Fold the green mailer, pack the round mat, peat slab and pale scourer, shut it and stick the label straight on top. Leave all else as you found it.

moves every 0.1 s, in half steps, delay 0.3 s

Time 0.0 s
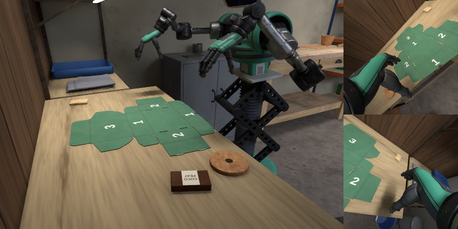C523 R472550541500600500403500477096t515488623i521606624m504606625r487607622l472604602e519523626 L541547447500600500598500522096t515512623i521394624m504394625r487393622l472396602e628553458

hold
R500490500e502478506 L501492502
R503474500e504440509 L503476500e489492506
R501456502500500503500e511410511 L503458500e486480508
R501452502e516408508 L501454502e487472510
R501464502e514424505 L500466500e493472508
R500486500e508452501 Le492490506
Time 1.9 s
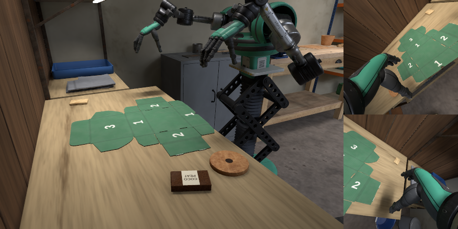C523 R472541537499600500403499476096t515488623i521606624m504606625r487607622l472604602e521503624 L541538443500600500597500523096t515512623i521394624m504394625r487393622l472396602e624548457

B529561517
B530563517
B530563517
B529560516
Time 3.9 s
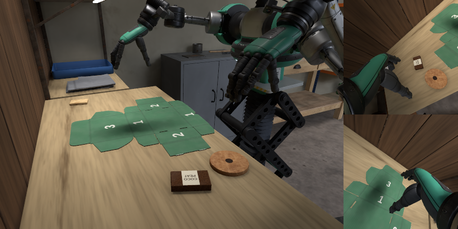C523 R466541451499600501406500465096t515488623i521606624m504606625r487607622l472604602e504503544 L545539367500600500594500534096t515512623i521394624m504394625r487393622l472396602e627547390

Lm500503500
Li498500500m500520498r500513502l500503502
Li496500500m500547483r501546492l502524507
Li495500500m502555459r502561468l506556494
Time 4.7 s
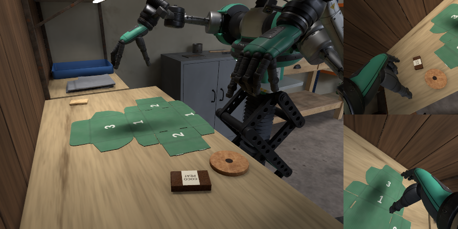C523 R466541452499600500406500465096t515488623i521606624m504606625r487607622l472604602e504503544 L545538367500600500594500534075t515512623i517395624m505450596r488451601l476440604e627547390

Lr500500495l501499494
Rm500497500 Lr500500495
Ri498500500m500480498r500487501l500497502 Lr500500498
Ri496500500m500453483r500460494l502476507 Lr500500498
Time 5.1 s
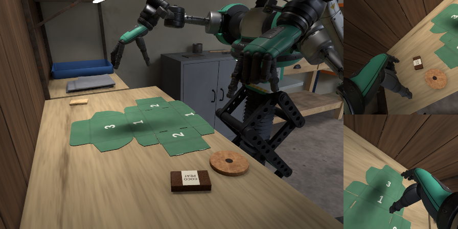C523 R466541452499600501406500465096t515488623i521606624m504606625r487607622l472604602e504503544 L545538367500600500594500534072t515512623i515395624m506456575r490460571l478461562e627547390

Ri495500500m502445459r502440468l506444494
Rm503462455r503450451l507440465
Ri498500500m502486468r503477455l504464454
Rl501492468
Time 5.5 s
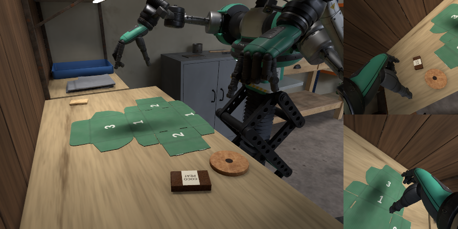C523 R466541452499600500406500465091t515488623i519606624m504581621r487589622l472597606e504503544 L545538367500600500594500534072t515512623i515394624m506456574r490460567l479461559e627547390

Rl500501486
Rr500500497l501501494
R502500499499500498500
R506504495496498495500
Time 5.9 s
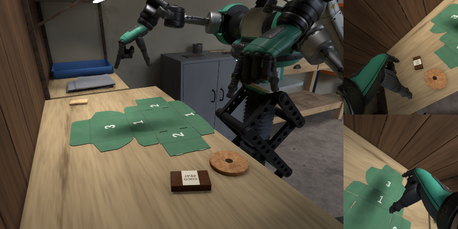C523 R466541452499600500406500465072t515488623i515605624m506544575r490540569l478539564e504503544 L545538367500600500594500534072t515512623i515394624m506456574r490460566l479461559e627547390

R515510486490498490500
R525516476481498482500e497514502
R536520465474496472500e497516510
R546520455466496466500e496520505
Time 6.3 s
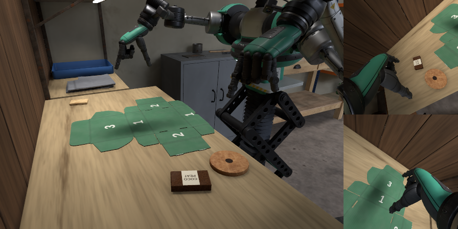C523 R466542451501600499407501464072t515488623i515606624m506544575r490540567l479539559e504503544 L545538367500600500594500534072t515512623i515394624m506456574r490460566l479461559e627547390

R555514447460498458500e497528510
R563504444452500451500e497534515
R566492442445504441500e496540518
R565476440439508433500e497544520
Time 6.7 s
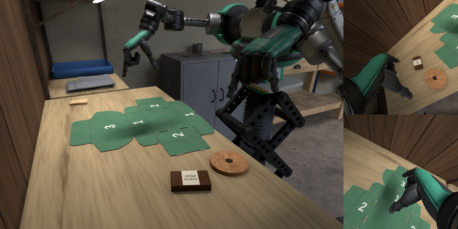C523 R475545443521596480409512461072t515488623i515606624m506544574r490540566l479539559e503506545 L545538367500600500594500534072t515512623i515394624m506456574r490460566l479461559e627548390

R557456443434514424500e499548518
R541434451430520415500e501554522
R518418464428526406500e504556525
R491406479428532399500e507556525
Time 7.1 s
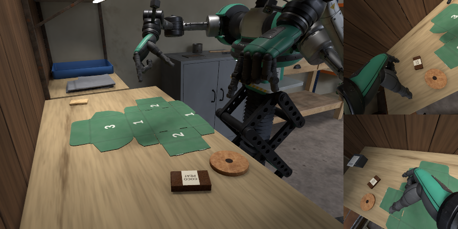C523 R490542430554566448417533456072t515488623i515606624m506544574r490540566l479539559e503513548 L545538367500600500594500534072t515512623i515394624m506456574r490460566l479461559e627548390

R468400494430536392500e508554524
R450404508435534386500e510552520
R441414518440530382500e511548514
R437428523445526379500e512544509
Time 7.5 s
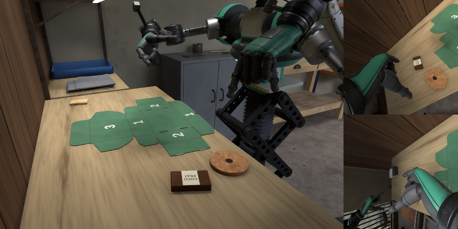C523 R492522422561493421438558448072t515488623i515606624m506544574r490540566l479539559e503523552 L545538367500600500594500534072t515512623i515394624m506456574r490460566l479461559e627547390

R435448527450520375500e512540503
R435472530456516373500
R435502530462514371500
R439532529466512370500
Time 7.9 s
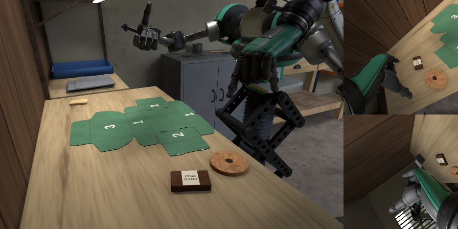C523 R479503425511431428480569431072t515488623i515606624m506544574r490540566l479539559e505532555 L545538367500600500594500534072t515512623i515394624m506456574r490460566l479461559e627547390

R443560528472512371500
R450584530476514373500e514534502
R456606538484518374500e516536505
R466626548492522378500e517536509
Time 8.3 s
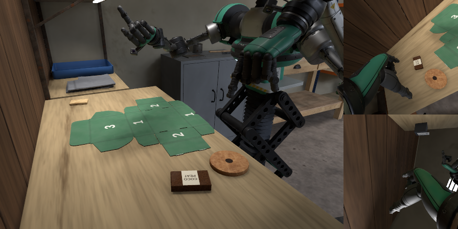C523 R463505432441438449527545415072t515488623i515606624m506544574r490540566l479539559e508539555 L545538367500600500594500534072t515512623i515394624m506456574r490460566l479461559e627547390

R479636561503526382500e517530515
R498644570511526386500e516530518
R523638573517522394500e516528518
R545624572519516403500e516524518
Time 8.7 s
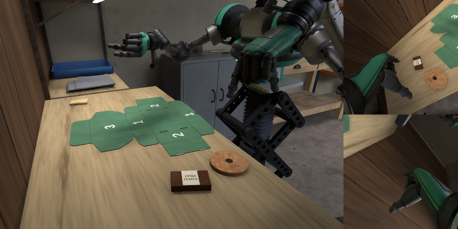C523 R454530440407503463537507407072t515488623i515606624m506544574r490540566l479539559e510546557 L545538367500600500594500534072t515512623i515394624m506456574r490460566l479461559e627547390

R562602568519510410500e516520518
R573582565520506417500e513518517
R579564563520502424500e511516514
R577546557520498434500e510514513
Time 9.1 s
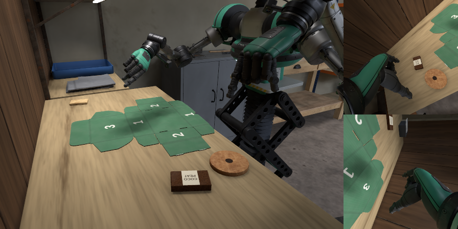C523 R460559455429568480524496403072t515488623i515606624m506544574r490540566l479539559e514552561 L545538367500600500594500534072t515512623i515394624m506456574r490460566l479461559e627547390

R572532551517496444500e510510510
R564520544515494453500e509510508
R555512539512494460500e509508508
R543506533510494470500e505506506
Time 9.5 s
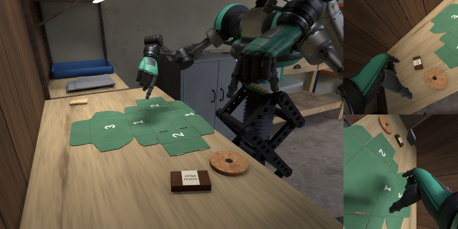C523 R477572468471595491521498402072t515488623i515606624m506544574r490540566l479539559e517555564 L545538367500600500594500534072t515512623i515394624m506456574r490460566l479461559e627548390

R531502524506496478500
R519502515505496486500
hold
R501498502
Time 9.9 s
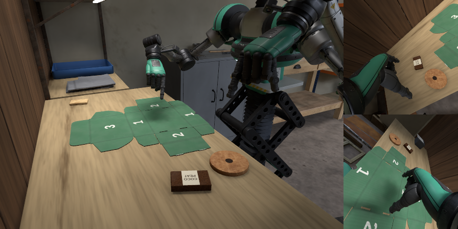C523 R488575476495600498525500403072t515488623i515606624m506544574r490540566l479539559e519557566 L545538367500600500594500534072t515512623i515394624m506456574r490460566l479461559e627547390

R500498500
hold
hold
Rt500503501i500497501 L481512517501516502500t500497501i500503501
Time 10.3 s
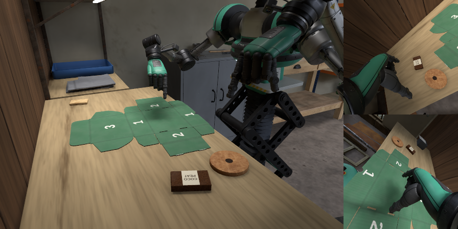C523 R490575478500600500526500403072t515488623i515606624m506544574r490540566l479539559e519557567 L545538367500600500594500534072t515512623i515394624m506456574r490460566l479461559e627547390

Rt500509502i500492502 L461526535501530502500t500491502i500508502
Rt500511501i500489501 L450534546502540503500t500489501i500511501
Rt500512500i500487499 L448532547501540504500t500488500i500513499
Rt500509497i500489493 L450532546501540504500t500491497i500511493
Rt500509492i500488486 L450532546501540504500t500491492i500512486
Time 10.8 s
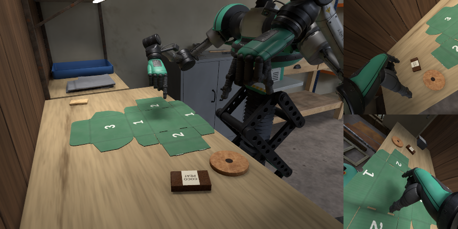C523 R490575478500600500526500403070t515489624i515604624m506544574r490540566l479539559e519557567 L543540369500600501596500528070t515511624i515396624m506456574r490460566l479461559e626548390

Rt500512484i500489484 L450534546502540503500t500488484i500511484
Rt501510485i500497492 L450534546504540505500t501490485i500503492
Rt500504492i501497496 L450532546504540505500t500496492i501503496
Rt499501499i500499499 L448532545501540504500t499499499i500501499
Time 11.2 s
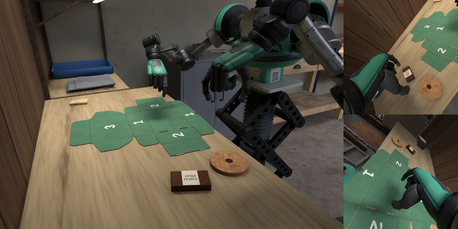C523 R490575478500600500526500403043t515506622i516584618m506544574r490540566l479539559e519557567 L531547379498600501600502497043t515494622i516416618m506456574r490460566l479461559e622549390

Rt500506500i501493497m500500498r500501498l500500499 L448532545501540504500t500494500i501507497m500500498r500499498l500500499
Rt500502500i500499500m500499500r500500499l500499500 L450532546501540504500t500498500i500501500m500500499r500499500l500500501
Rt501508497i501494498m500500498r500500498l500500499 L451532545504538505500t501492497i501506498m500500498r500499499l500500499
Rt500499498i499502500m500500501r500500501l500500501 L450532543502538503500t500501498i499498500m500500501r500500501l500500501
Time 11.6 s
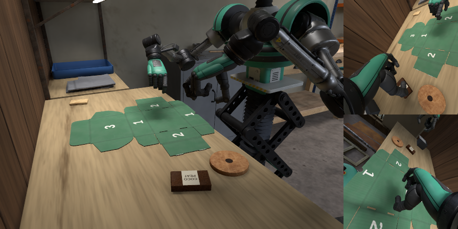C523 R490575478500600500526500403031t516515608i516577608m506544574r490540566l479539559e519557567 L521554389496600504595505470031t516485608i516423608m506456574r490460566l479461559e615550390

Ri500502500 L448534545502540503500i500498500
L450532546501540504500
L450532546501540504500
L450532546501538504500
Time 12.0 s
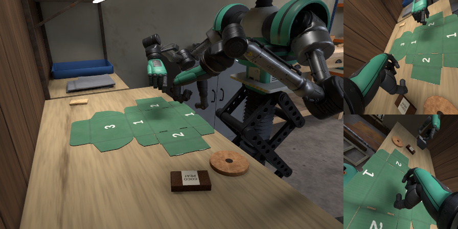C523 R490575478499600500526500403022t516521607i517573607m506544573r490540565l479539559e519557567 L510561398496600506583507445022t516479607i517427607m506456573r490459565l479461559e604552392

L448532545502538503500
L448532545502540503500
L448532545501540504500
L453530544501536504500
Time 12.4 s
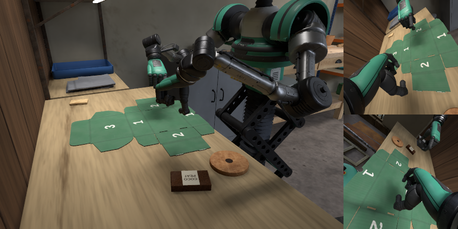C523 R490575478500600500526500403027t516518606i516576607m506544574r490540566l479539560e519557567 L500568407495600508565509424027t516482606i516424607m506456574r490460566l479461560e591553396

L471520527501524504500
L489506511
hold
hold
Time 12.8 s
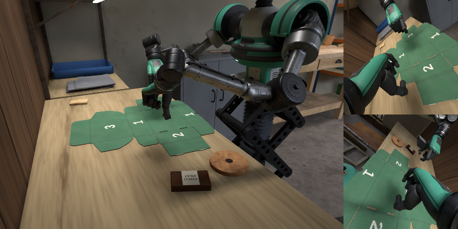C523 R490575478500600500526500403027t516518606i516576607m506544574r490540566l479539560e519557567 L490574416496599511542512410027t516482606i516424607m506456574r490460566l479461560e577551403

hold
hold
R503534500 L491538492
R504568499 L483574485499498498500
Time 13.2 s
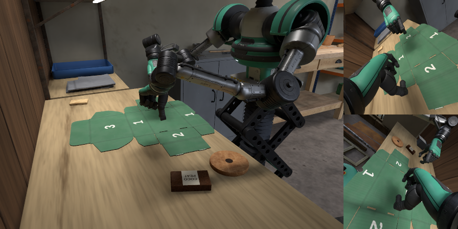C523 R490575478500600500526500403027t516518606i516576607m506544574r490540566l479539560e519557567 L488575417495599511538512408027t516482606i516424607m506456574r490460566l479461560e575551404

R506590501500500497500 L479598483500498497500
R503586500 L479592483
R503584500 L486578491500498500500
R503576500 L493558500
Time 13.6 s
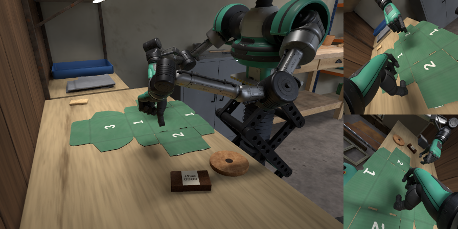C523 R491579478500600500526500403027t516518606i516576607m506544574r490540566l479539560e521559568 L487580416495599511538512408027t516482606i516424607m506456574r490460566l479461560e574552405

R503562500 L497538510
R500546500 L497526510
R500526500 L498512507
hold
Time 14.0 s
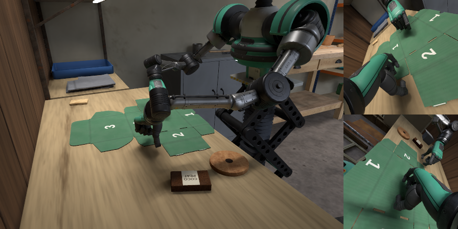C523 R491598478501600500526500403027t516518606i516576607m506544574r490540566l479539560e525564569 L484598414496599511539512409027t516482606i516424607m506456574r490460566l479461560e571553409

R500522500 L497502500
hold
Rt500498501
Ri499501501 L496504498
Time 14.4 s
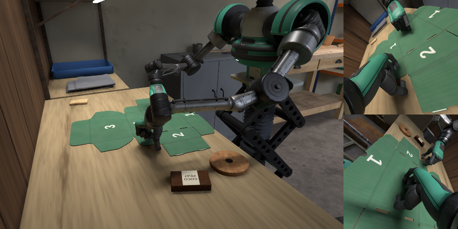C523 R491601478500600500526500403027t516518606i516576607m506544574r490540566l479539560e526565568 L484601416496599511539512409027t516482606i516424607m506456574r490460566l479461560e571553410

Rt499498501 L496508498
L496510498
hold
hold
R502522503t499498501i499501502 L486510518
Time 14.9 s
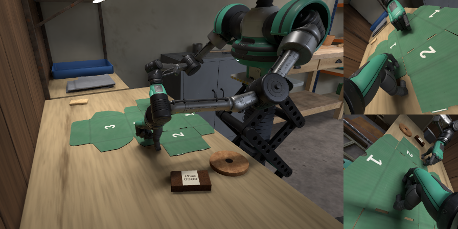C523 R491601478500600500526500403027t516518606i516576607m506544574r490540566l479539560e526565568 L484602416496599511539512409027t516482606i516424607m506456574r490460566l479461560e571554410

R504522505t499497501 L478506534503500500500t500501500
L483492531516502505500
L493476513529500511500
Ri499502501 L496460508529500511500
L494452515516500508500
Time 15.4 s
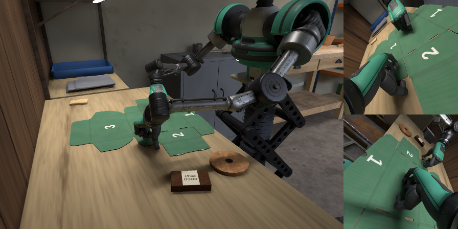C523 R491601478500600499526500403027t515518606i516576607m506544574r490540566l479539560e526565569 L482602418495599511540512409028t516483606i516424607m506456574r490460566l479461560e569554411

R502522506t501498501 L489450529500502500500t500497499
Ri499503501 L484452542489502496500
Ri499503502 L478460557480500490500
L475474567479500489500t500497499
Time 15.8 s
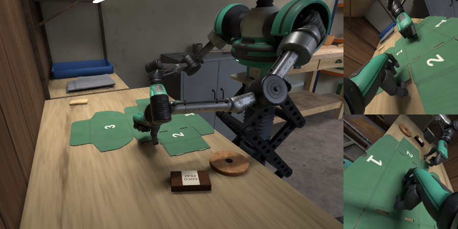C523 R491601477500600500526500403027t515517606i516575607m506544574r490540566l479539560e526565569 L481595420489596525538527412030t516485607i516424607m506456574r490460566l479461560e570554411

Rt502497501 L472490572486500491500t500497499
L472506572
Rt503497501 L472524569
L476538561t500502501
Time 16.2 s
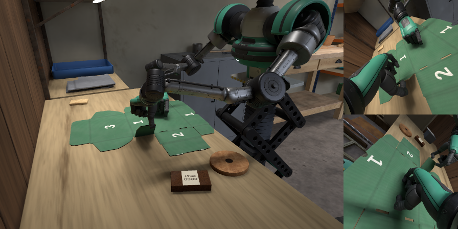C523 R492601478499600499526500403027t515518606i516576607m506544574r490540566l479539560e526565569 L478585428493599514539515409028t516483606i516424607m506456574r490460566l479461560e568552412

Rt503496501 L481550547t500505501
Rt503496501 L484548538t500504501
Rt503496501 L488548524
L493546513
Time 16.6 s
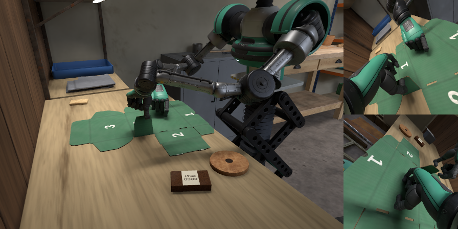C523 R491601478500600499526499403027t515518606i516577608m506544574r490540566l479539560e526565569 L473587442496599510539511409025t516480606i516424607m506456574r490460566l479461560e563553418

Rt504496501 L496538505
L497520500
Ri499503501 L499472496
L500426490
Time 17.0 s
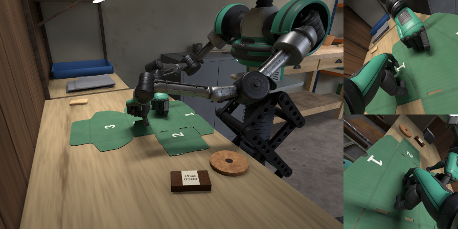C523 R491601478500600499526499403027t515518606i516576608m506544574r490540566l479539560e526565569 L471595447496599511539512409028t516483607i516424607m506456574r490460566l479461560e562555422

L504400482
Rt504495501 L512406473
R502522503 L537440456t500499500
L564480439
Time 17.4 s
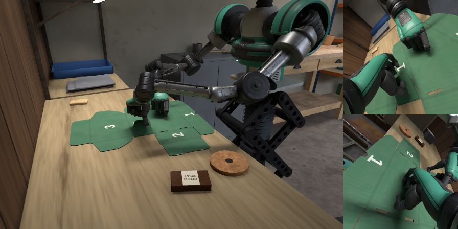C523 R491601478500600499526499404027t515518606i516576608m506544574r490540566l479539560e526565569 L471592447495599511539512409028t516483607i516424607m506456574r490460566l479461560e562554421

Rt505495500 L583508434e576528444
L589514442
L594522461
L597532481499502498500
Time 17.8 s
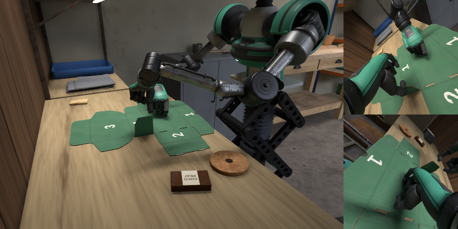C523 R491601478500600499526499404028t516518606i516577607m506544574r490540566l479539560e526565569 L478579439495599511540512409028t516483607i516424607m506456574r490460566l479461560e567554414

Ri499502501 L599538495
L601542501
Rt504495501 L602544502
L604542504
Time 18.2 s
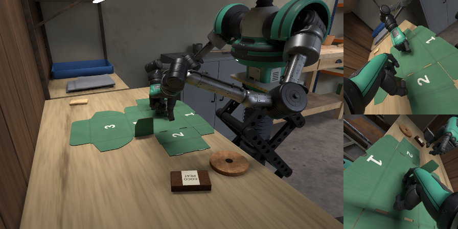C523 R491601478500600499526500404028t516517606i516577607m506544574r490540566l479539560e526565569 L497583430495599511539512409027t516482607i516424607m506456574r490460566l479461560e585560405

L602542502
L595542503
L560546507
L521546511
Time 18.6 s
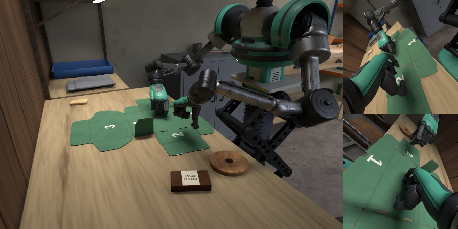C523 R491601478500600499526500404028t516517606i516577607m506544574r490540566l479539560e526565569 L518591430495599510539512409027t516482607i516424607m506456574r490460566l479461560e607564402

Ri499501501 L494538512
L491528514
L488514524
Rt504496500 L488508534504500499500
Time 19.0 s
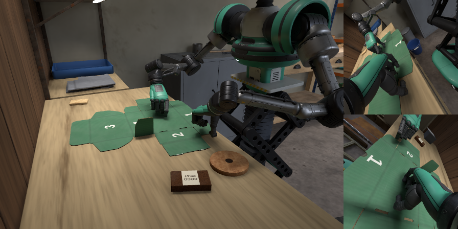C523 R491601478500600500526500403028t516517607i516577608m506544574r490540566l479539560e526565569 L531599432495599511539512409027t516482607i516424607m506456574r490460566l479461560e622564402

L488494527516500505500
L494478512527500509500
L496462508527500509500
Ri500501501 L494450515518500507500
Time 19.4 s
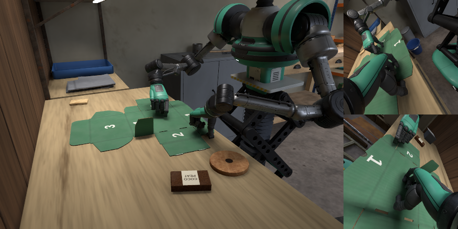C523 R491601477499600500526500403028t516517607i516577608m506544574r490540566l479539560e526565569 L529602436495599511539512409027t515482606i516424607m506456574r490460566l479461560e620566404

L489448529501500502500t500497498
L483450541489500496500
Rt504497500 L479460554481500492500t499496498
L473472563479500489500
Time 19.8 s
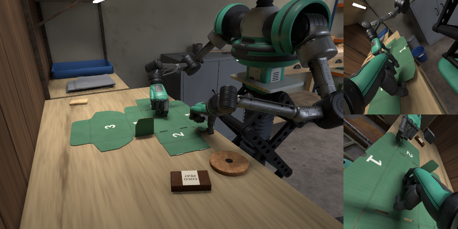C523 R491601478500600500526500403029t516517607i516577608m506544574r490540566l479539560e526565569 L529596437490597524538526411030t516485608i516424607m506456574r490460566l479461560e621567405

L472488572486502491500t498497498
Rt503498500 L470504573t498498499
Ri499501501 L471522567
L474536558t499503501e477526535
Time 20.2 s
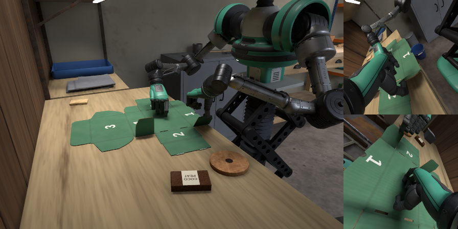C523 R491601478499600500526500403029t517516607i516576608m506544574r490540566l479539560e526564569 L526585445494599513540515409027t517482606i516424607m506456574r490460566l479461560e613565403

L480548546t499506501
L484546538t499504501
L488548524
L493546513
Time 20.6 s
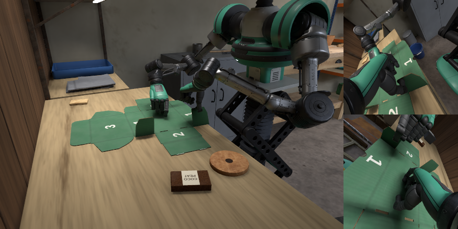C523 R491601478500600499526499403028t516517606i516577608m506544574r490540566l479539560e526565569 L521587459496599510539511409025t516480605i516424607m506456574r490460566l479461560e604569407

L496536505
L499518498t501501500
L498472494
L500428490
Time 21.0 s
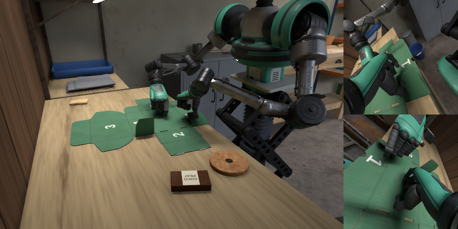C523 R491601478500600499526500403028t517517606i516577608m506544574r490540566l479539560e526565569 L519596465496599511539512409028t515483606i516424607m506456574r490460566l479461560e604572412

L504400482t501501500
Rt502498500 L507406472500500500500t501500500
L505438444
L501476416t500499499
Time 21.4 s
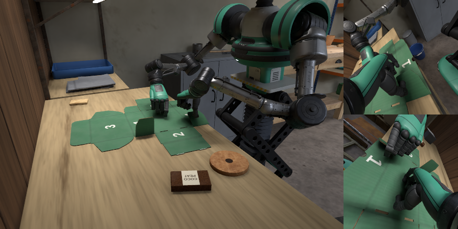C523 R491601478500600499526500403028t517517606i516577608m506544574r490540566l479539560e526565569 L519592464496599511539512409029t516484607i516424607m506456574r490460566l479461560e603571411

Ri500500501 L499498400e523482475
L498504398t500499500e521484479
L493510399
Ri500499501 L490518402
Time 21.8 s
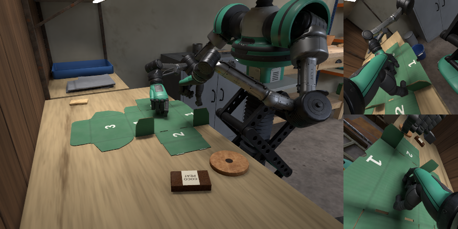C523 R491601478500600499526499403028t516517606i516577608m506544574r490540566l479539560e526565569 L520579454495599511539512409028t516483607i516424607m506456574r490460566l479461560e603566405

L484526404
L483532405
L481536406
L481536406
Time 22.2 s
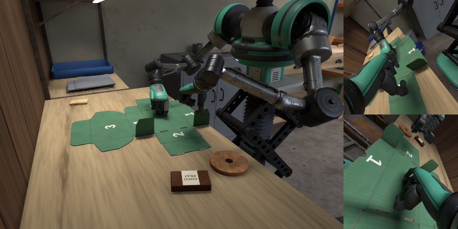C523 R491601478500600499526499403028t516517606i516577608m506544574r490540566l479539560e526565569 L520581434496599512539512409027t516482607i516424607m506456574r490460566l479461560e606563401

L481536406
L483534412
Rt501498501 L486524443
hold
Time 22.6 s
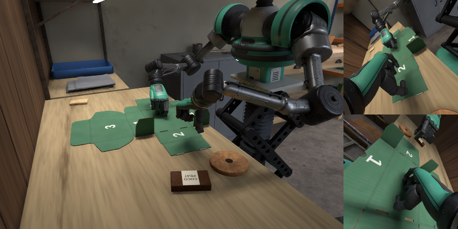C523 R491601478500600499526499403028t516517606i516577608m506544574r490540566l479539560e526565569 L517587415496599512539513409027t516482607i516424607m506456574r490460566l479461560e604560398

hold
L498500501
Rt501499500
hold
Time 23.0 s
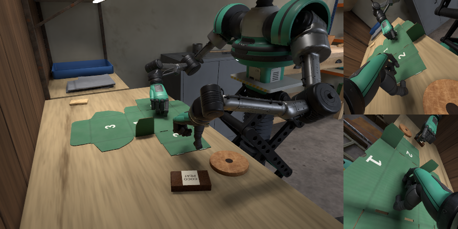C523 R491601478500600500526500403028t516517607i516577608m506544574r490540566l479539560e526564569 L515592403496599512539512409027t516482607i516424607m506456574r490460566l479461560e601558397

hold
L496502498
hold
hold
hold
